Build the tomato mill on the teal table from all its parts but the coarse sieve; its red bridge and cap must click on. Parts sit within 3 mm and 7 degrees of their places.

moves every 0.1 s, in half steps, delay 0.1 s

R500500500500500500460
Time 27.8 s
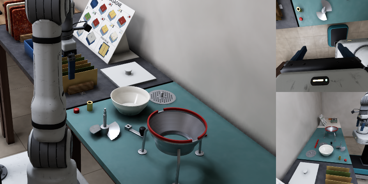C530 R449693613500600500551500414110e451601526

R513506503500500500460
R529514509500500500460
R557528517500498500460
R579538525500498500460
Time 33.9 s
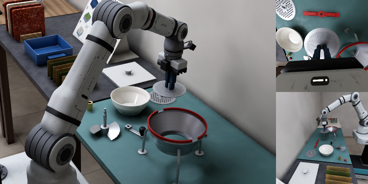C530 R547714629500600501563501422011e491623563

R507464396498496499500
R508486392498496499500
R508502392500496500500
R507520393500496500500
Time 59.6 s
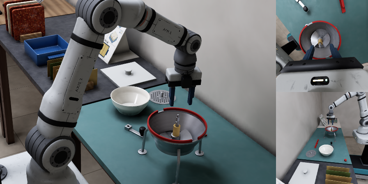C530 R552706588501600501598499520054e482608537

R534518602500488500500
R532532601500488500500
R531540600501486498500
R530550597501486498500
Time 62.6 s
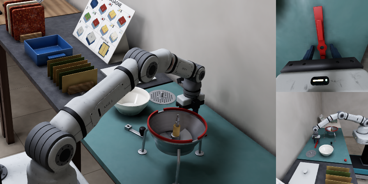C530 R571766649500600500586500552054e514670586

hold
R500498500500500500460
R500500500500500500460
R500500500500500500460
R498500499500500500460
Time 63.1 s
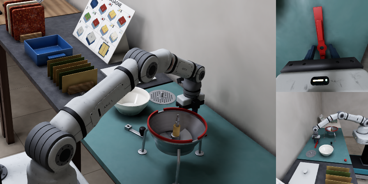C530 R571766649500600500586500552043e514670586

R500498500500500500466
hold
hold
R498500499
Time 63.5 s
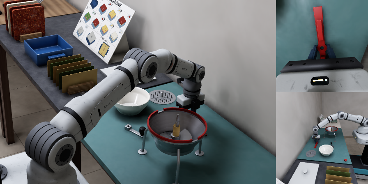C530 R571766649500600500586500552032e514670586

hold
hold
hold
R500478500
R501454498
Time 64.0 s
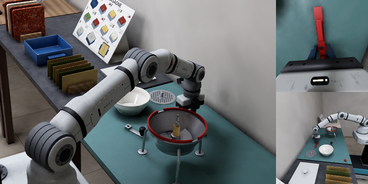C530 R571766649500600500586500552032e514670586

R500422497
R497404492
R495392485
R491392474
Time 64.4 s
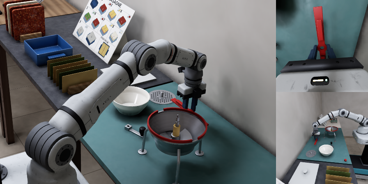C530 R571750648501600500586499552032e512662584

R488396461
R483400452
R480406441
R477414431
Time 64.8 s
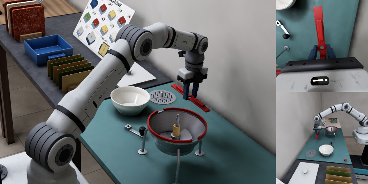C530 R568730640501600500586499552032e508646576

R475424421
R473434414
R471444407499502502500
R470452403
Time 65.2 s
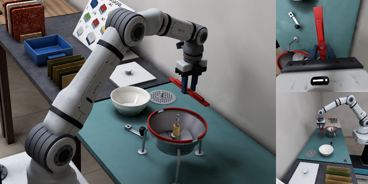C530 R563715624501600501586499552032e500629564

R468462399
R466470395
R466480395
R466486395
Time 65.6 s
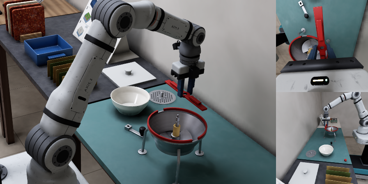C530 R557708604500600500586500551032e492616549

R469496400
R473504411
R479514438
R489518464
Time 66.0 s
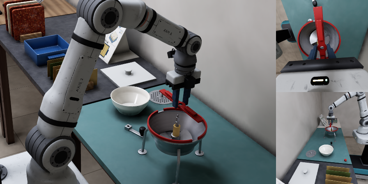C530 R551708585500600500586500551032e483608537

R495518485
R498514496
hold
R500502500
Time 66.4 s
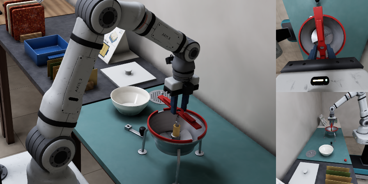C530 R549711582500600500586500551032e482607535

hold
hold
hold
R500514500
R501528498
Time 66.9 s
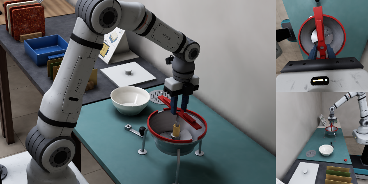C530 R550711582500600500586500551032e482607536

R501538498
R500534500
R500530500
R498528499
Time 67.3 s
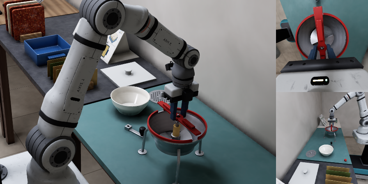C530 R550718582500600500586500551032e485609537

R500528500
R500524500
R500520500
R501514498
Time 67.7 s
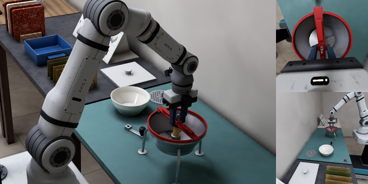C530 R550723582500600500586500551032e487610539

R501508498
hold
R501506498
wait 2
R501502498
R501498498
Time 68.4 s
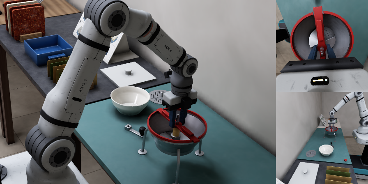C530 R550724582500600500586500551032e488610539

hold
hold
R501498498500500500514
hold
hold
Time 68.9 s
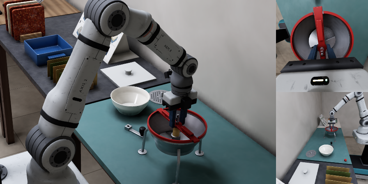C530 R550724582500600500586500551033e488610539

hold
hold
hold
R500476500
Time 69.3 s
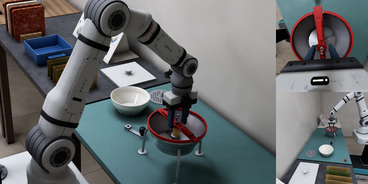C530 R550724582500600500586500551046e488610539

R499452502
R495426506
R488420514500498500500
R472432536500494500500
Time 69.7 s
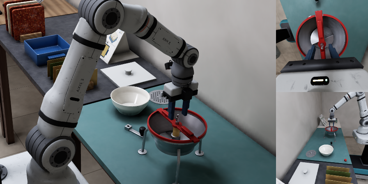C530 R549714582500600500586500551046e484608537

R452454559500490500500
R437484580500488500500
R432506589499488502500
R431528591499488502500
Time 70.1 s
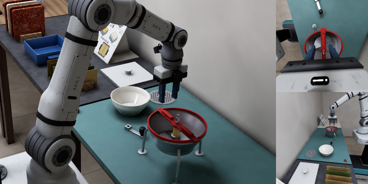C530 R539706595501600500582499557046e477606537

R432538589500486500500
R433550585502486501500
R436558582502488501500
R441568579502488501500
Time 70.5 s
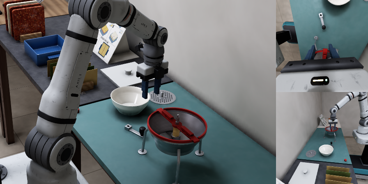C530 R525714613500600499577500564046e477609547

R445574574503486500500
R450582565502486501500
R454590558500488500500
R464600548500488500500
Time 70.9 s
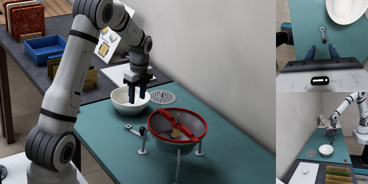C530 R515730627500600500570500571046e477615560

R470602538503488500500
R483588523503490500500
R491568511502492501500
R497542503
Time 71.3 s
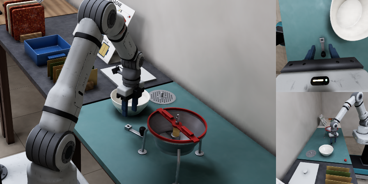C530 R509749634500600500565500576046e479624573

R499524502
R500510500
hold
hold
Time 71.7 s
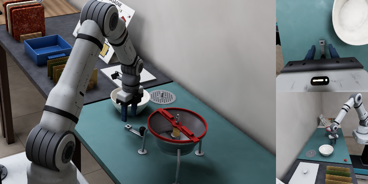C530 R509754634500600500564500577046e481628576

hold
R500518500
R498536499
R498552499
R500552500
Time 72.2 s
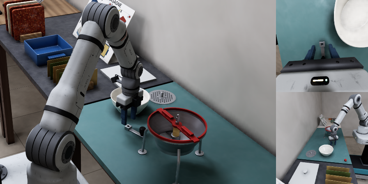C530 R509759634500600500564500577046e482630578

R500540500
R500524500
hold
hold
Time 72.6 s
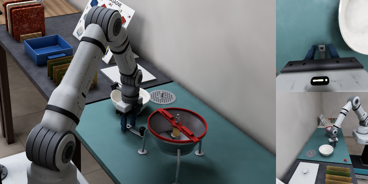C530 R509766634500600500564500577046e483634582

R500500500
hold
R500500500
R500498500500500500460
R500498500500500500460
R500500500500500500460
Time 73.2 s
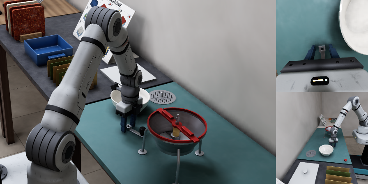C530 R509766634500600500564500577044e483634582

R500500500500500500465
hold
hold
hold
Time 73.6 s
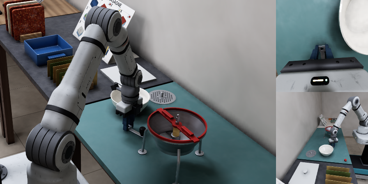C530 R509766634500600500564500577022e484634582

hold
R500478500
R500452500
R500420500
R498402499
R500388500
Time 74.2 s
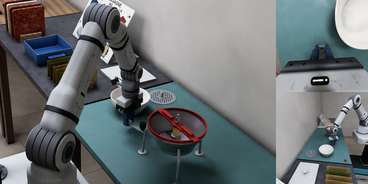C530 R509758634500600500564500577022e482630578

R501386498498502499500
R506386492498506499500
R513388482500510500500
R523394470500512500500
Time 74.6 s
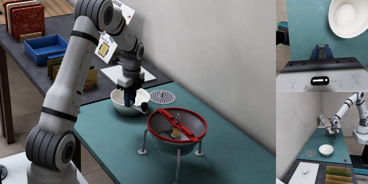C530 R510735634500600500565500576022e477619567

R532400456500512500500
R544412445499512502500
R551424433499514502500
R559440424498514499500
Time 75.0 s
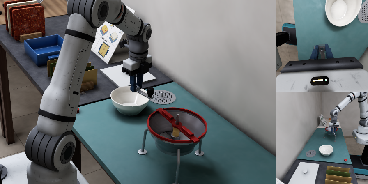C530 R516714626500600501571500570022e474611554

R563452417498512499500
R567466412498512499500
R570476412500514500500
R571488411500514500500
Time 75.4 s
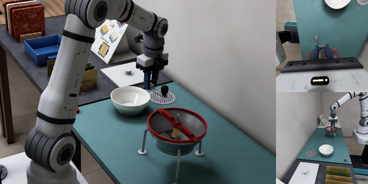C530 R528704609500600500578500563022e474607543

R571496411498512499500
R568510411498512499500
R564520418498512499500
R549530436498510499500
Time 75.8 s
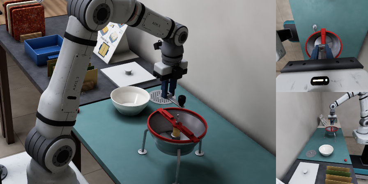C530 R542703591500600501583500556022e477606536

R531534461498506499500
R513528482
R504518495
R501508498
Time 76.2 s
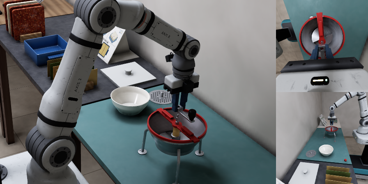C530 R550709582500600500586500551022e481607535

hold
hold
hold
R499510502
R499520502
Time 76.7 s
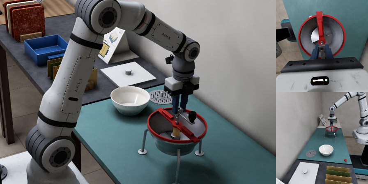C530 R550710582500600500586500552022e482607535

R500526500
R500524500
R498524499
R500522500500500500500
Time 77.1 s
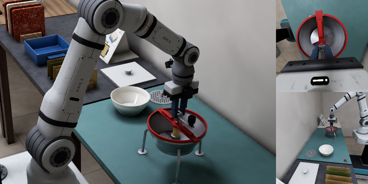C530 R550715582500600500586500552022e484608537

R500518500
R500514500
hold
hold
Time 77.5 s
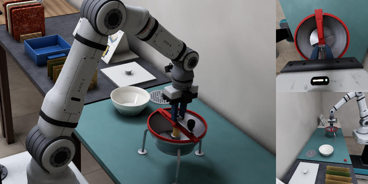C530 R550719582500600500586500552022e485609538

hold
R500500500500500500522
hold
hold
hold
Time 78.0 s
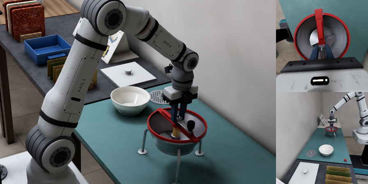C530 R550719582500600500586500552028e485609538

hold
hold
hold
hold
R498478499
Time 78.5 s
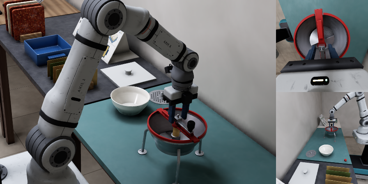C530 R550719582500600500586500552044e485609538

R497456500
R487440510
R472442524
R448460545
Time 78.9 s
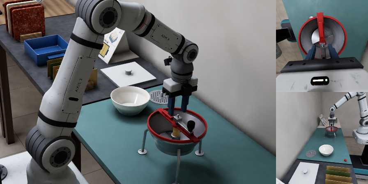C530 R548711583500600500586500552044e482607536

R427480561
R416502571
R415514572
R416524571
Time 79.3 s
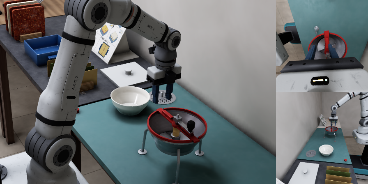C530 R534708595501600500586500552044e475606537

R416530571
R416534571
R418538569
R418540569
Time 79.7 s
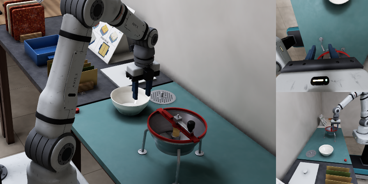C530 R517714610501600500586500552044e472607543

R419542568
R420544569
R422546567
R422546567
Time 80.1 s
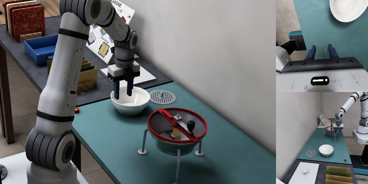C530 R500723623500600500586500552044e469610553

R420548566
R422548567
R423550566
R423552566
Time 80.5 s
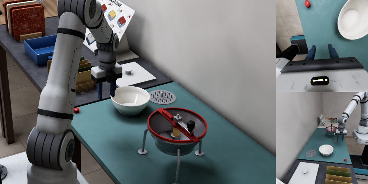C530 R484732637500600500586500552044e465615565

R424554564
R424556564
R426558563
R426558563
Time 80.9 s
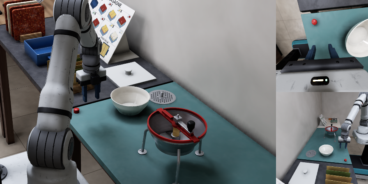C530 R469744650500600500586500552044e460624578

R431560559500500500500
R444554547
R461546533
R480530517
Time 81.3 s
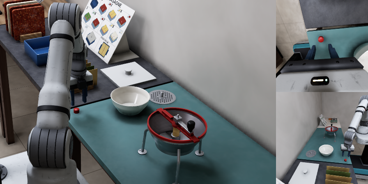C530 R456755661501600499586500551044e453635590

R493518505
R500508500
hold
hold
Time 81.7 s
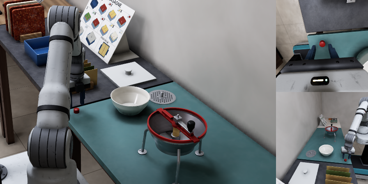C530 R454759662500600500586500552044e452638593

hold
R502518501
R500536503
R500540503
R499526502
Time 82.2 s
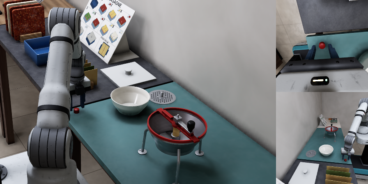C530 R454763663500600500586500552044e452640594

R498512499
hold
hold
hold
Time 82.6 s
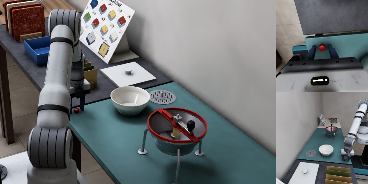C530 R454766663500600500586500552044e452642596

R501500498500500500460
R501500498500500500460
R500500500500500500460
hold
R500500500500500500466
hold
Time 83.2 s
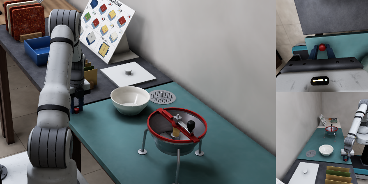C530 R454766663500600500586500552025e452642596

hold
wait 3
R509480492
R521460481
R543440465
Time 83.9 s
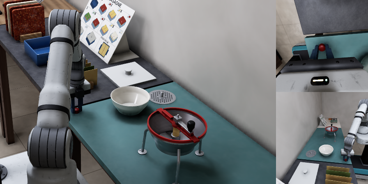C530 R455765662500600500586500552023e452642595

R560434448
R572432440
R574432434
R577436434
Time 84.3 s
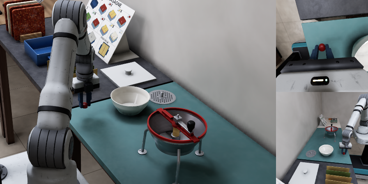C530 R466752653500600500586500552023e458630585

R578438433
R580442431
R580442431
R580444431
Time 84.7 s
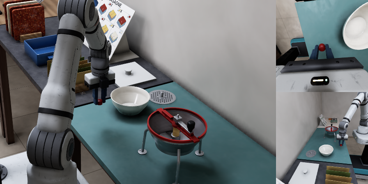C530 R482740640500600500586500552023e465619572

R581444432
R582446431
R582448431
R582448431500500500500
